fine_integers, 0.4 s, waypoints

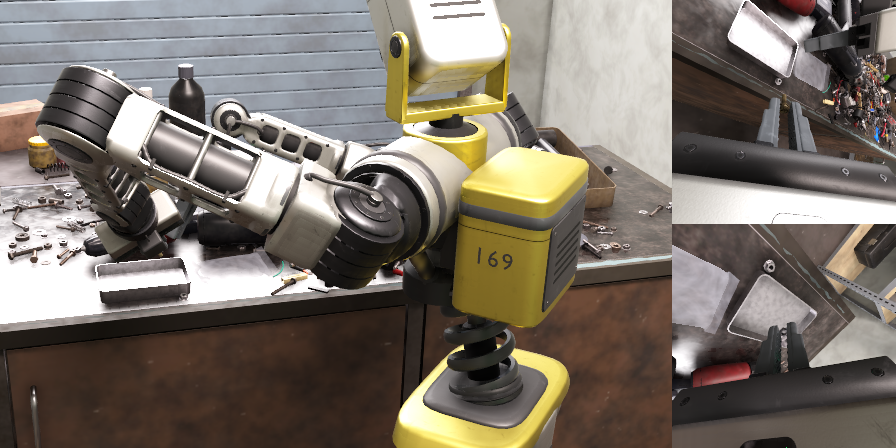R 563 -131 956, 27 41 -87, -18 91 37, 9. L 486 17 1001, 31 -68 -66, -56 -69 45, 12. Camera -402 1095 1619, 44 -81 -39, -87 -48 3
56281,-13126,95629,-1781,27720,5757,901,48586,1656,100112,23218,-5898,6769,1204

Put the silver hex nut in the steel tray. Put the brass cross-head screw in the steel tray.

57897,-12741,93665,-2281,27946,2358,10,48251,2022,99781,24924,-6320,8070,6
